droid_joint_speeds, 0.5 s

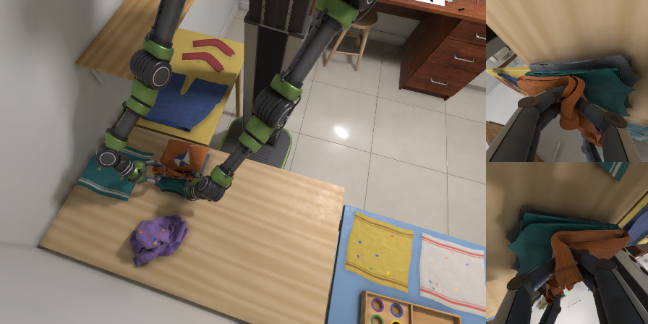R joints 17 38 26 39 -75 135, 543 -264 78, -55 37 -75, -80 -51 33, 1, tips 0 -13 145, 12 6 147, -12 5 148. L joints -23 36 28 47 -48 171, 520 -124 76, -53 -49 -69, 84 -42 -35, 0, tips 0 12 145, 12 -4 146, -12 -3 146. Torso joints 726. Base. Camera 785 203 1081, -38 -14 -91, -38 93 1

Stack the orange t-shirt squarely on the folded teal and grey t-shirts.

[0.00, 0.00, 0.00, 0.00, 0.00, 0.00, 0.65, 0.000, -0.099, 0.024, 0.000, 0.098, 0.020, 0.000, 0.096, 0.020, 0.00, 0.00, 0.00, 0.00, 0.00, 0.00, 0.65, 0.000, 0.090, 0.024, 0.000, -0.095, 0.018, 0.000, -0.100, 0.019, 0.000, 0.000, 0.000, 0.000]
